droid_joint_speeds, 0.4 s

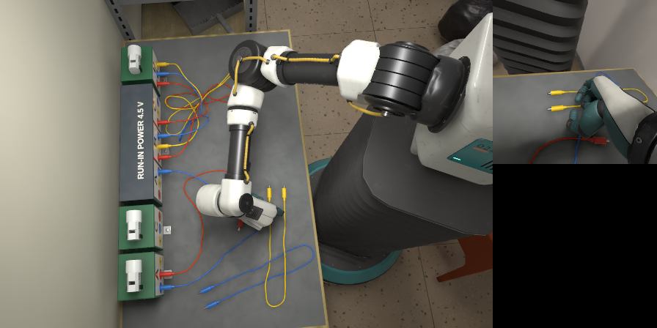R joints -23 53 109 88 -84 -64, 180 -331 35, -38 2 -93, 15 99 -4, 8, tips 17 30 106, 18 64 108, 7 43 74, -10 40 66, -21 39 60. Torso joints 418. Base. Camera 390 -313 1094, -27 -10 -96, -35 94 0

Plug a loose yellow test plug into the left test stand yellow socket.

[0.14, -0.18, -0.06, -0.09, -0.43, -0.30, 0.91, 0.000, 0.000, 0.000, 0.000, 0.000, 0.000, 0.000, 0.000, 0.000, 0.000, 0.000, 0.000, 0.000, 0.000, 0.000, 0.000, 0.000, 0.000, 0.000]
